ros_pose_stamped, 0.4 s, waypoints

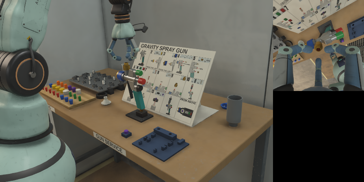R 426 103 1021, 0 0 -100, -84 -54 0, 36, tips 0 -26 133, 23 12 132, -23 13 132. Base. Camera -231 -690 1268, 62 70 -35, 73 -68 -7
pose: {position: {x: 0.4257, y: 0.1027, z: 1.0210}, orientation: {x: -0.876, y: 0.482, z: 0.000, w: 0.001}}
gripper: {position: 0.0359}
thumb: {thumb_x: 0.0000, thumb_y: -0.0259, thumb_z: 0.1325}
index: {index_x: 0.0229, index_y: 0.0124, index_z: 0.1324}
middle: {middle_x: -0.0225, middle_y: 0.0128, middle_z: 0.1322}
base: {forward: 0.0000, left: 0.0000, turn_left: 0.000}

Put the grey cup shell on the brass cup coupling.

pose: {position: {x: 0.4260, y: 0.1028, z: 1.0205}, orientation: {x: -0.880, y: 0.475, z: 0.000, w: 0.000}}
gripper: {position: 0.0504}
thumb: {thumb_x: 0.0000, thumb_y: -0.0369, thumb_z: 0.1415}
index: {index_x: 0.0319, index_y: 0.0184, index_z: 0.1414}
middle: {middle_x: -0.0316, middle_y: 0.0188, middle_z: 0.1412}
base: {forward: 0.0000, left: -0.0001, turn_left: 0.000}
